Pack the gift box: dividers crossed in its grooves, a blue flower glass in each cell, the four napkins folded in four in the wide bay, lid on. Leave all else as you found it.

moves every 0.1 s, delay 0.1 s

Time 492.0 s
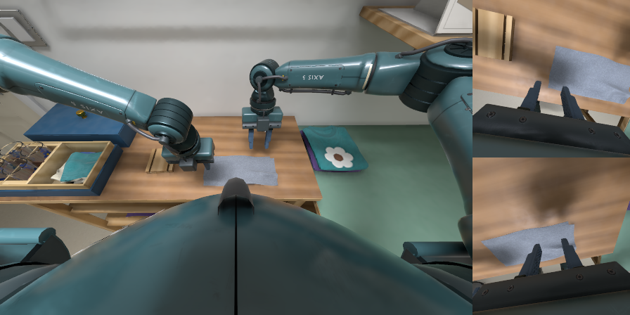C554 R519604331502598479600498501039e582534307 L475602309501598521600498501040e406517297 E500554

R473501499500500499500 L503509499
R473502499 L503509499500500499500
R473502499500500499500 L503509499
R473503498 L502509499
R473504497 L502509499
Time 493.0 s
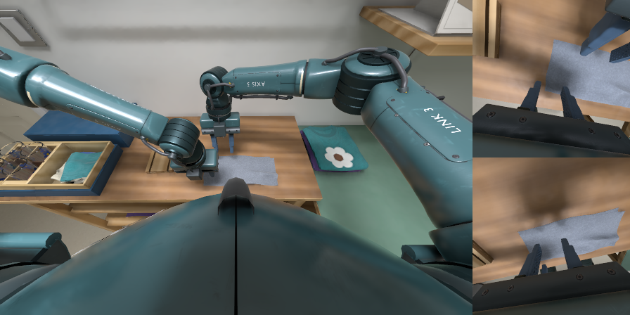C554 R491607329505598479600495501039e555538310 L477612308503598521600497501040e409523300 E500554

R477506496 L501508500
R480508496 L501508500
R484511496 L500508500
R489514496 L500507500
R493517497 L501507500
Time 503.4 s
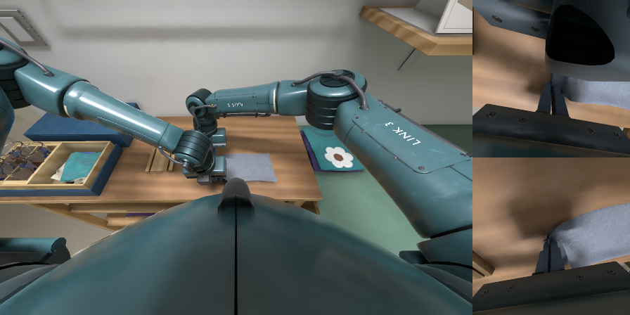C554 R482619325505598479600496501001e546545309 L483619308504598521600496501004e415529304 E500554

R503490500 L504490500
R504491500 L504490500
R504490500 L504490500
R505490500 L505490500
R505490500 L505490500
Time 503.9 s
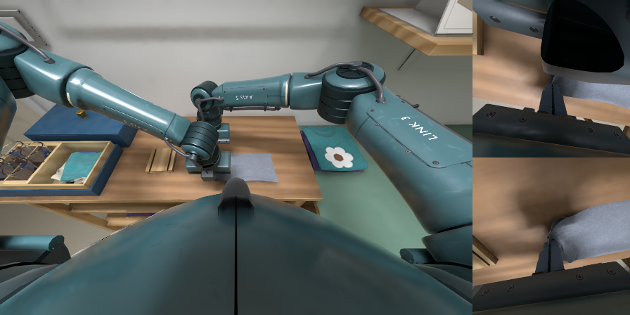C554 R484613325501598479600499501001e551542310 L484614309499598520600500501002e418526305 E500554

R505492500 L505491500
R504492500 L504492500
R504493500 L504493500
R504494501 L504494500
R502497500
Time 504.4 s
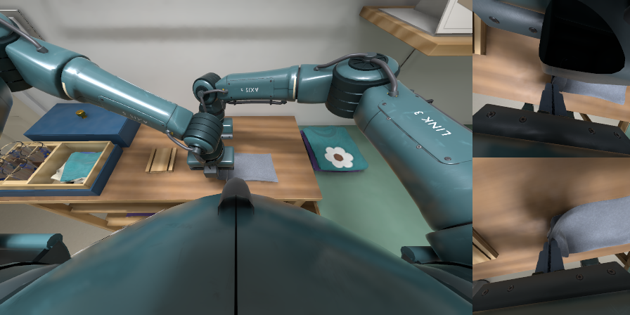C554 R486609325501598479600499501001e554539310 L487609308499598520600501501002e419523305 E500554

hold
R500500500
hold
hold
R504495500 L504495500
R509490500500500501500 L509489500
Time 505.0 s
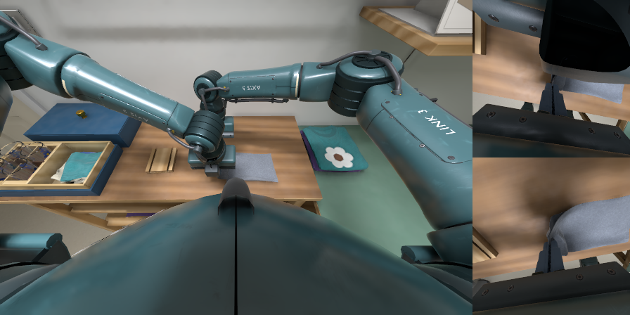C554 R487608325501598479600499501001e555539310 L487608308499598520600501501002e420523305 E500554

R512486500 L512485500501500500500
R513485500 L512485500
R513484500 L513484500
R514483500 L514483501
R515482500 L516481500
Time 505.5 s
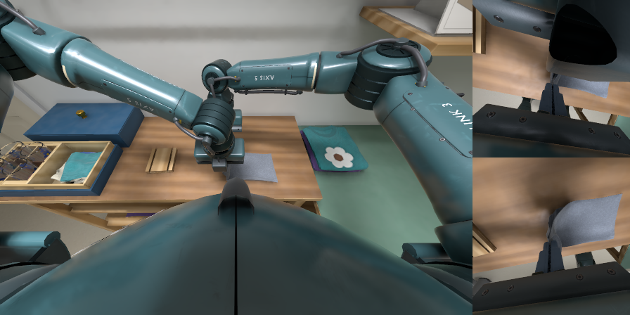C554 R493601325500598479600500501001e562535310 L493601308499598521600501501002e424519305 E500554

R516481500 L516481500500500499500
R517480500 L516480500e512486498
R518480500 L517480500e515486498
R518479500500500500500 L518479500e515489499
R518479500 L518479500
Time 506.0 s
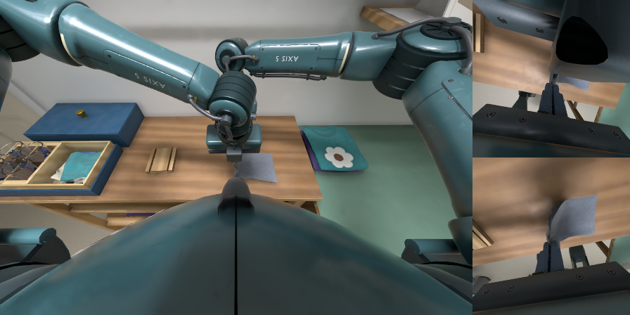C554 R502590325500598479600500501001e571529309 L502590309500598521600500501002e431512305 E500554

R518479500 L518479500
R518479501 L519479501
R519479500 L519479501
R518479500 L518479500
R518479500 L517479500
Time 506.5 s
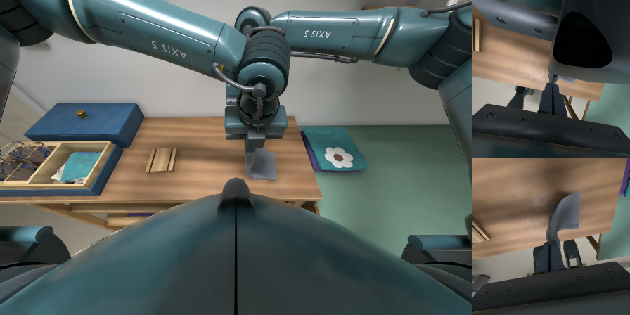C554 R511579325500598479600500501001e580523306 L512579309500598521600500501002e439508304 E500554

R517479501 L517479500
R516479501 L516479500
R515479500 L515480500
R514480500 L514480500
R513481500 L513481501
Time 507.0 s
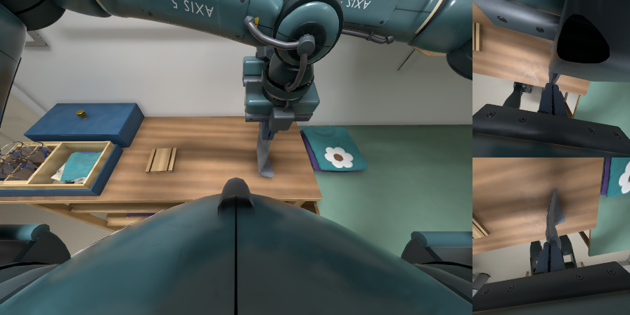C554 R520568325500598479600500501001e587519303 L521568309500598521600500501002e446504302 E500554

R512483500 L513483500
R512484501 L512484500
R511485501 L511485500
R509487500 L509487501
R505492500 L505493500
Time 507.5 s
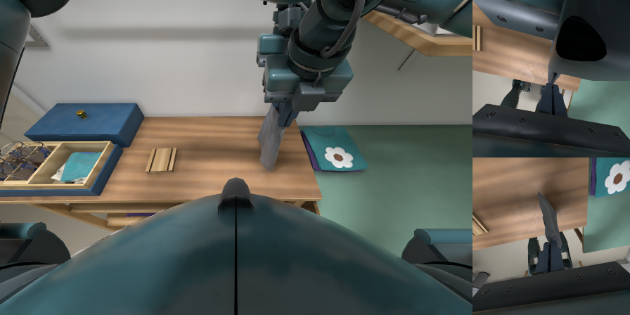C554 R527558325500598479600500501001e591515300 L527558309500598521600500501002e452501300 E500554

hold
hold
hold
hold
B500502500
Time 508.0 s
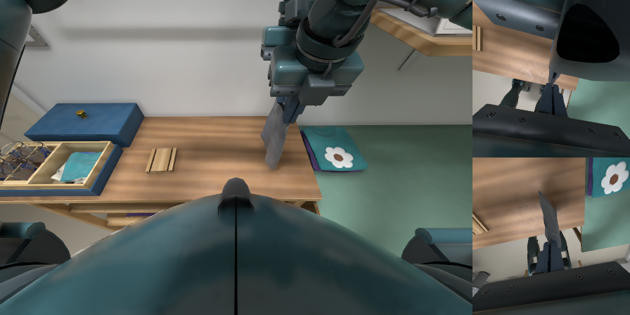C554 R528556325500598479600500501001e592514299 L529557309500598521600500501002e453500300 E500554

B500505500
B500508500
B500511500
L500499500 B500513500
B500516500
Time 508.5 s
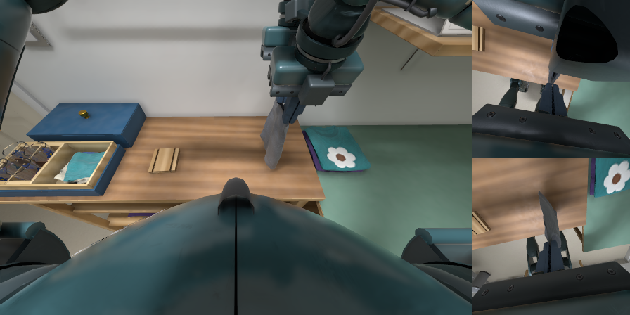C554 R528556325500598479600500501001e592514299 L528557309500598521600500501002e453500300 E500554

B499519500
B499521500
L499500500 B500523501
B500525501
B500527500
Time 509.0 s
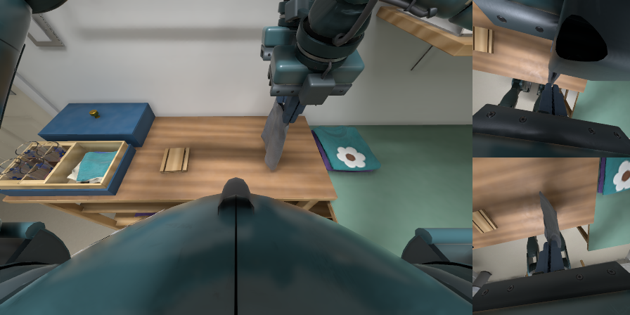C554 R528556325500598479600500501001e592514299 L529556309500598521600500501002e453500300 E500554

B499530500
B499532500
B499533500
B500534500
B500535501
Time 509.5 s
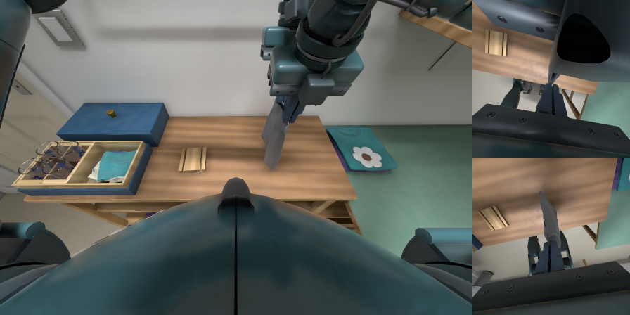C554 R528556325500598479600500501001e592514299 L528557309500598521600500501002e453500300 E500554

B500537501
B499539500
B499539500
B499539500
B500540501
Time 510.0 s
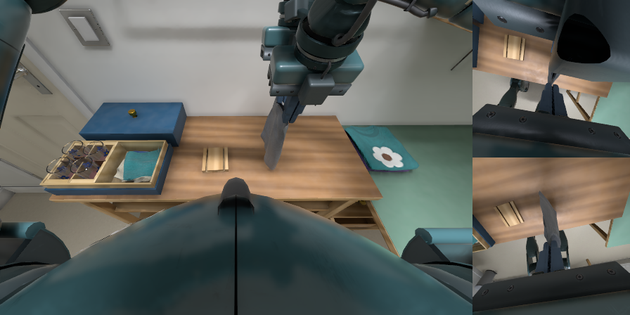C554 R528556325500598479600500501001e592514299 L529557309500598521600500501002e453500300 E500554

B500541500
B499541500
B499541500
B499540501
B499539501
